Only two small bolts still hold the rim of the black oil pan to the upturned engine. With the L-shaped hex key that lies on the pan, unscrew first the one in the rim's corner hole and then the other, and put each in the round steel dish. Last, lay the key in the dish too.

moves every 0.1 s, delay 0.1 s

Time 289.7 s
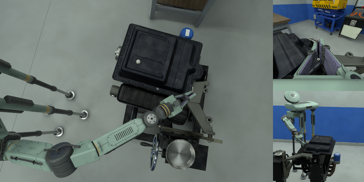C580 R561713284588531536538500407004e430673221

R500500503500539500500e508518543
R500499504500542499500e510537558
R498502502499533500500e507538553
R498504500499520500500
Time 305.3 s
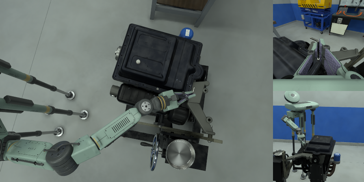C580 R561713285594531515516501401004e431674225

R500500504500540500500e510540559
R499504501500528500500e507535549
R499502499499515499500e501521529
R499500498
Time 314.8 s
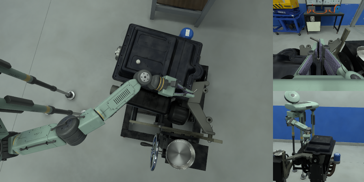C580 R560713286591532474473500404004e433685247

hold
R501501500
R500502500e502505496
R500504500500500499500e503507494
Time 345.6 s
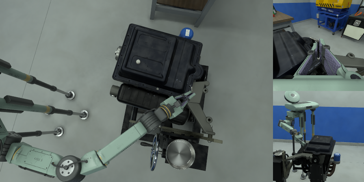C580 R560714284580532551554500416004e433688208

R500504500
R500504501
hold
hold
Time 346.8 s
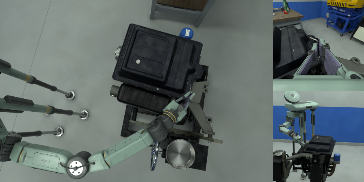C580 R561715284566532568572500430004e437708211

R500491501500500500500
R500490501500508500500
R500496501499516500500
R499500501500517500500
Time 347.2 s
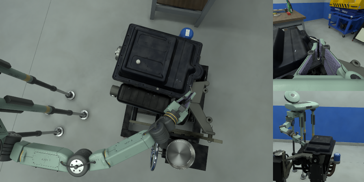C580 R561713284570532564568500426004e436702208

R498501501500512500500
R499501500500509500500
R500502501500508501500
R500500500500508501500
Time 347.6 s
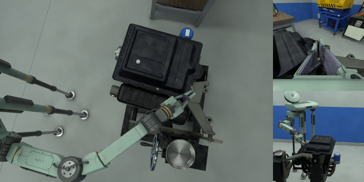C580 R561713284580532551554500416004e433687209

R500500500500508501500e492466521
R500499499500509500500e493473520
R499501501500508501500
R500500500501508501500
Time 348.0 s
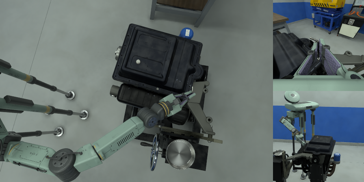C580 R560713285585532541544499410004e431677216

R500499500501508500500
R500499500501508499500
R500499500500508500500
R500500500500508500500
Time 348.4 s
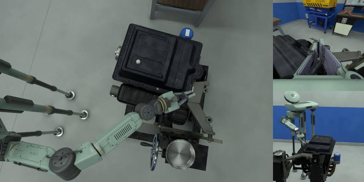C580 R560713285589532531533500406004e432679215

R500500501500508500500
R500500501500508500500
R500500501500514500500
R501500502500530500500
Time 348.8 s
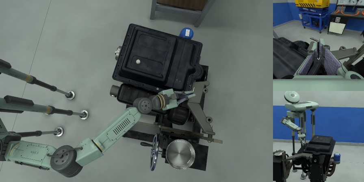C580 R560713285593532520521500402004e433680220

R500500504500540500500
R497501505499532500500
R497502501499518500500
hold
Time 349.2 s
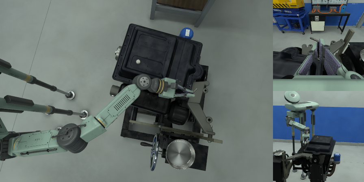C580 R560713286592533478476500403004e434688243

R500501500500502500500
hold
R500500500
hold
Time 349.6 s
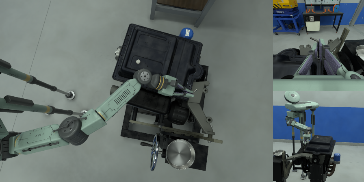C580 R560713286591532474473500404004e434688245

R501501500
R501503500500500499500
R501505500
R500504500
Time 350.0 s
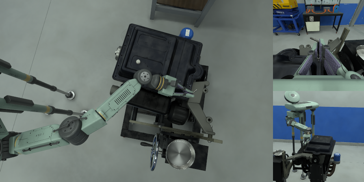C580 R560714286591532474473500404004e434689245

R500504500
R500503500
R500502500
hold
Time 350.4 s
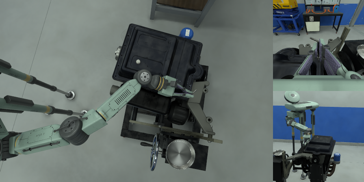C580 R560715286591532474473500404004e434689245

hold
R500500500500495500500
R500499499500489500500
R501499498500481500500
R501499498500474500500
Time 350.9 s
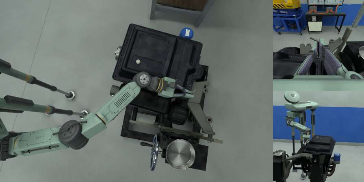C580 R560715285594532484483500401004e434685234

R501499498500469500500e498493443
R501499498500469500500
R500499499500478499500
R500499500499487499500
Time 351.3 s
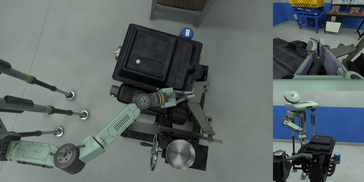C580 R560715284591532525526501403004e433683214

R500499501499491500500
R500499500500492500500
R500499499500493500500e500502494
R500500500500492500500
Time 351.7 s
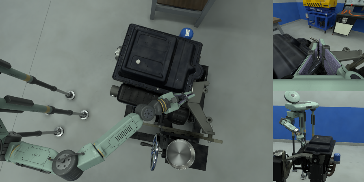C580 R560715284587532536538500408004e432683212

R498504502500491501500
R499501501500492500500e497485510
R501502503500494500500
R501500501500493500500
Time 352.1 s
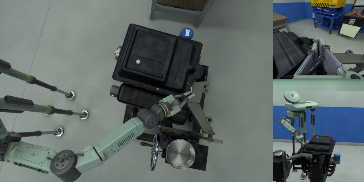C580 R560715284583532546549500413004e432681213

R501499500501491500500
R501499499502490500500
R500498499501491499500
R500499499501491499500
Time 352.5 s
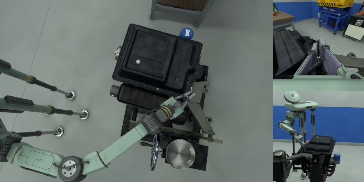C580 R561715284576533556559500419004e435698206

R501501499500490500500
R501501499500487500500
R500499499500489499500
R500495499500494499500
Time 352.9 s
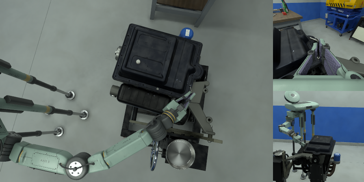C580 R561715284566532568571501430004e437708210

R500492500500503500500
R500494502499512500500
R499498502499517500500
R499500501500516500500
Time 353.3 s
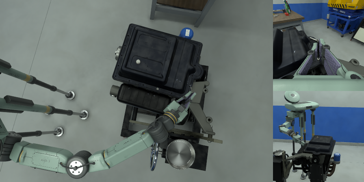C580 R561712284572532562565500424004e435700207

R499501501500512500500
R499502502500510501500
R499501500500509501500
R499500499500509501500e495476513
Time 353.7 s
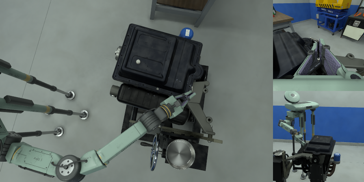C580 R561713285582532548551500414004e432682212

R500499498500509501500
R501501499501510501500
R501499501501509500500
R500499501500509499500
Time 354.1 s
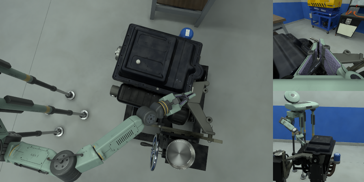C580 R560713284587532537539500408004e432681213

R500500500500509499500
R500500500500510500500
R500500501500510500500
R499500501500510500500
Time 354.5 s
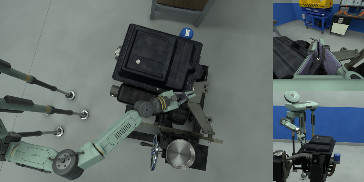C580 R560713284591532525526500403004e433683215

R500501501500521500500
R501500502500536500500
R499500505500537500500
R497501504500525500500
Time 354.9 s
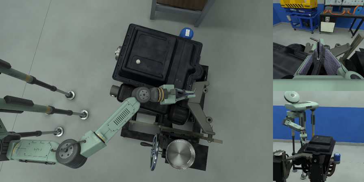C580 R561713285594532491490500401004e435687235

R499502500500513500500
R500501499
hold
hold
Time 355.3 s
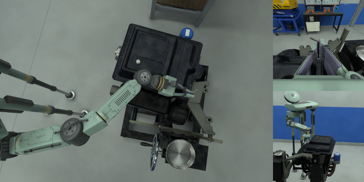C580 R560713286591532474473500404004e435690243

R500500500
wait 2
R500502500
R500504500
R500505500499500499500
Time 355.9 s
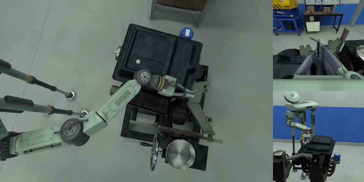C580 R560714286591532474473500404004e435691243

R500504500
R500503500500500500500
hold
R500501500500495500500
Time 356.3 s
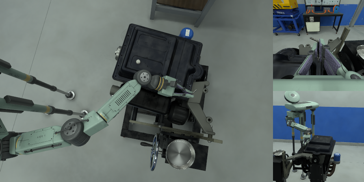C580 R560715286591531474473500404004e435691243

R500500500500489500500
R501499498501481500500
R501500497500474500500
R501500497500469500500e496487444
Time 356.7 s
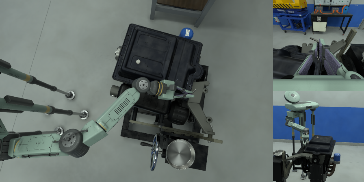C580 R560715285595531498498500400004e435687227

R500500498500468500500
R500500498500476500500
R500500499501484500500
R501499500500489500500
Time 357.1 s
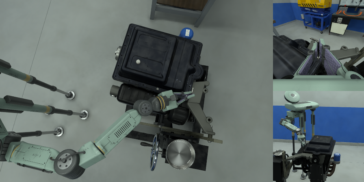C580 R560715284590531531532500405004e433684212

R501500500500491500500
R500501500500491501500
R499503500500490501500
R499503505500491500500e498493506
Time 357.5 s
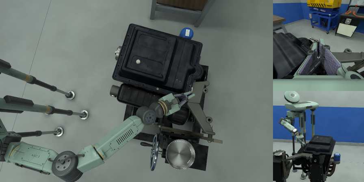C580 R560715284584532543546500411004e432680213

R499505510500493499500e506525491
R500502507500493500500e510551478
R501499498503493501500e509555477
R501499496504493501500
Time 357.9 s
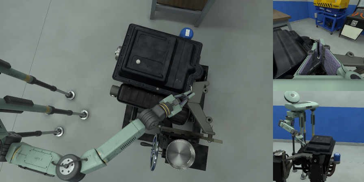C580 R561715285580532550554498416004e434694207

R500499497502493500500
R500499499500493500500
R500499500500494500500
R500500499500494500500
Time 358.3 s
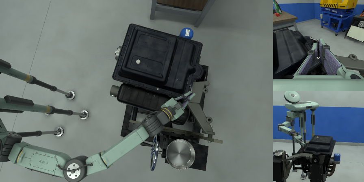C580 R561715284575531558561500421004e435704206

R500500499500492500500
R501500498500489500500
R501498499500489500500
R500495499500493500500
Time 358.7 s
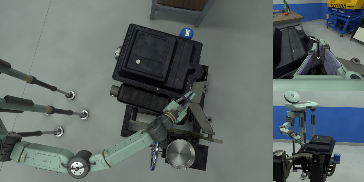C580 R561715284566531569572501431004e437710211

R500493500499502500500
R500493500499511499500
R499497501499517499500
R498500502500517500500
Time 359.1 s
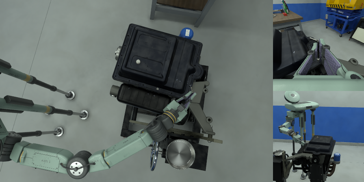C580 R561712284574531559563499422004e436704206

R499501502500514501500
R499501500500513501500e496469505
R499501501501513501500
R499500501501513500500
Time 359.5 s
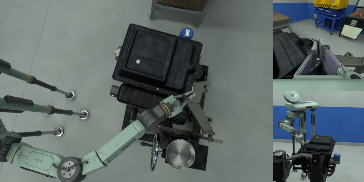C580 R560713284584532544546500411004e434691207

R500499501501513500500
R500499501500514500500
R500499501500514500500
R500499501500513500500
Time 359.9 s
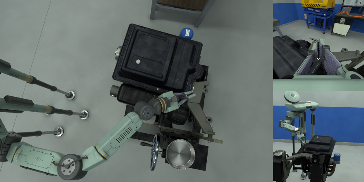C580 R560713285591532527528500404004e435691211

R501501501500520500500e503497528
R501501502500533500500
R499499504500539500500
R498500504500530500500
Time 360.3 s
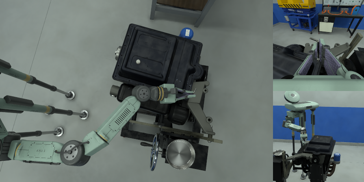C580 R561713285594532489488500401004e437692231

R498501502500517500500
R500501499499507500500
R500501499
R500501500500500500500
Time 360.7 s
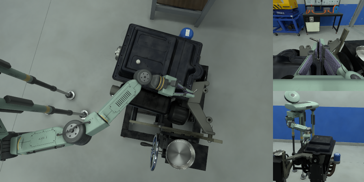C580 R560713286591531474472500404004e436694243

hold
hold
R500502500500500499500
R500504500500500498500
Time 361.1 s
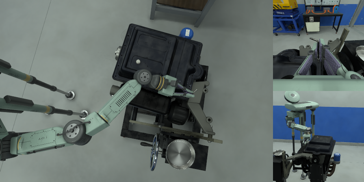C580 R560713286591531474473500404004e436695242

R500505499
R500504500
R500503501
R500502501500498500500
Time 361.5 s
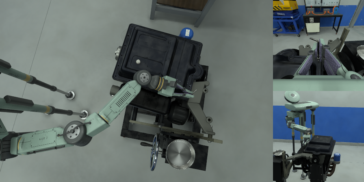C580 R560715285592530474473500404004e436695242

R500501500500494500500
R500499498500488500500
R501499498500479500500e501488451
R500500498500473500500
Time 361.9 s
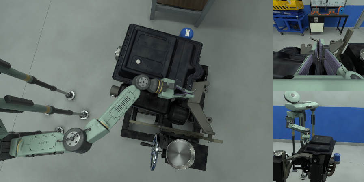C580 R560715285595530490490500401004e437692229

R500501497500469500500
R500501497500469500500
R500500498501475500500e494495469
R500500499501482500500
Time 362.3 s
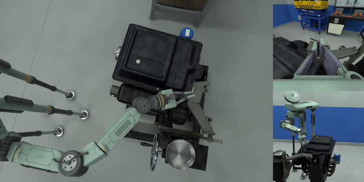C580 R560715284591530529530500405004e434690210

R500500500500485500500
R500500499500485500500e496486498
R501500500500488500500e499502496
R501499500500491500500e503524490
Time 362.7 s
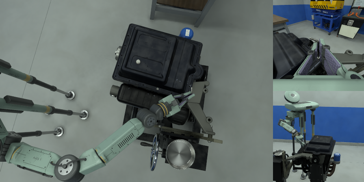C580 R560715284583529547549500413004e433688208

R501500499500491500500
R500500498500491500500
R500499499500491499500
R500499500500491499500
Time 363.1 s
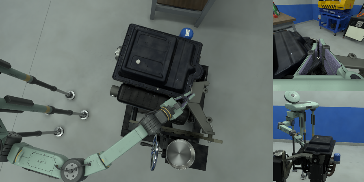C580 R561715284577530557560501420004e435701205

R501500499500490500500
R501501499499488500500
R500500499500488499500
R500496499500493499500
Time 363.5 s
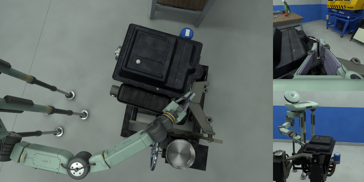C580 R561715283566529569572501430004e436710209

R500492500499500500500
R500492501499509500500
R499496502499516500500
R499500501500517500500
